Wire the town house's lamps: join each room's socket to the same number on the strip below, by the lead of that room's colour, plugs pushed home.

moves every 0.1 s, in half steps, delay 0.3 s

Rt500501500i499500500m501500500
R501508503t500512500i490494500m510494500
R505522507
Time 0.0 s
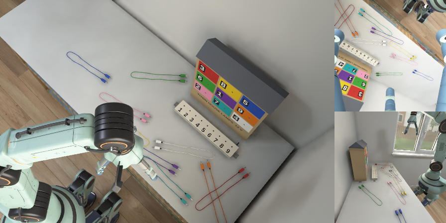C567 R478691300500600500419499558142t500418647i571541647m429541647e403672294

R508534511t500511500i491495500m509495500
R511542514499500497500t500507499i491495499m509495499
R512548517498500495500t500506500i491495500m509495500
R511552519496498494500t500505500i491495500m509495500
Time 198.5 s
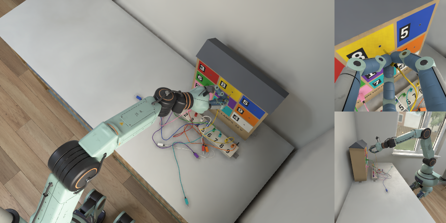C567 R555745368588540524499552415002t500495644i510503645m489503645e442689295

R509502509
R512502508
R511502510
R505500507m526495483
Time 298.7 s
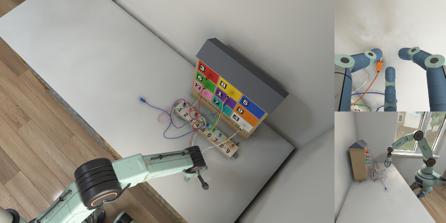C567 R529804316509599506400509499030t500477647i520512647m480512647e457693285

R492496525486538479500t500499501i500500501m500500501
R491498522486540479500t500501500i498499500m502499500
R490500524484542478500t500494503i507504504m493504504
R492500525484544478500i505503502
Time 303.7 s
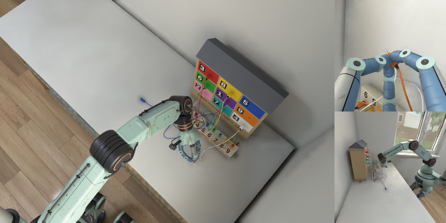C567 R531802326525572435475570567002t500495644i511503645m490503645e460718312

R533442497510442485500
R541450490507442486500
R546456490506440488500
R547460492506438488500t500506497i476493485m524493485
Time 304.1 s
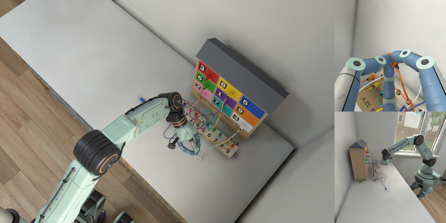C567 R533790331547573450463568563002t500495644i511503645m490503645e451703306

R545462496506438488500
R543464499505440489500
R546462506503438490500
R546462510503440490500i477494485m524493484
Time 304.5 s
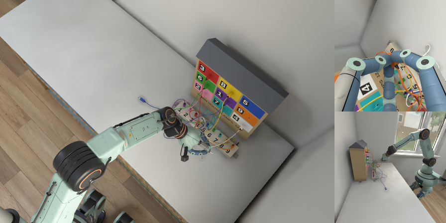C567 R543780330570569481444569545002t500495644i511503645m490503645e444689293

R548464516501440489500i476494485
R549464518499438488500m524494484
R553466525498438490500t500505497
R557468529496440489500m524494485
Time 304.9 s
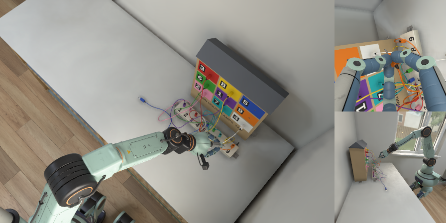C567 R553771332575564517434573519002t500495644i511503645m490503645e443684284

R561478538495440488500t500505498i476494485
R561488547496444487500
R558500550497458487500
R549508545500474491500
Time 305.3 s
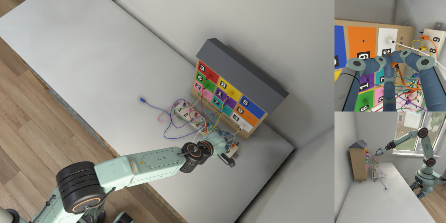C567 R563764339564559549438578487002t500495644i511503645m490504645e450687280

R528506528503488495500t500504498
R512502511
hold
hold
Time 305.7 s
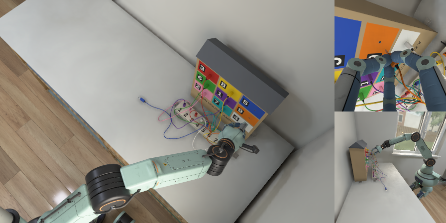C567 R574764349550557566452581467002t500495644i511503645m490504645e465698282

Rm525494484
Rt500503498i475495484
R504498502
R508498506497498501500
